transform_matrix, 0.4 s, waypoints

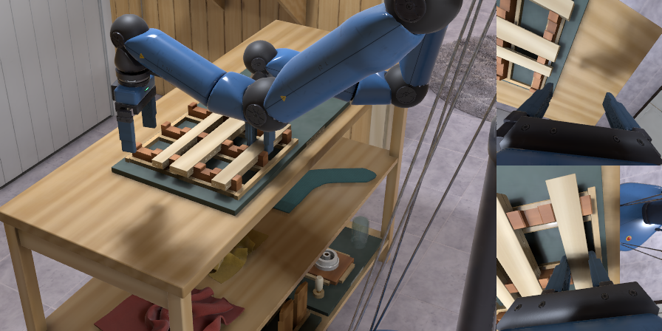R 437 -154 53, 0 0 -100, -97 24 0, 35. L 633 70 177, 0 0 -100, 0 100 0, 94. Base. Camera -2 1337 999, 25 -80 -54, -96 -30 -1
right matrix: -0.239 -0.971 0.001 0.437 -0.971 0.239 0.001 -0.154 -0.001 -0.001 -1.000 0.053; gripper: 0.035
left matrix: -1.000 0.000 0.000 0.633 0.000 1.000 0.000 0.070 0.000 0.000 -1.000 0.177; gripper: 0.094
base: 0.000 0.000 0.000

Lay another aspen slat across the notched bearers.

right matrix: -0.239 -0.971 0.000 0.437 -0.971 0.239 0.001 -0.154 -0.001 0.000 -1.000 0.053; gripper: 0.045
left matrix: -1.000 0.000 0.000 0.634 0.000 1.000 0.000 0.070 0.000 0.000 -1.000 0.177
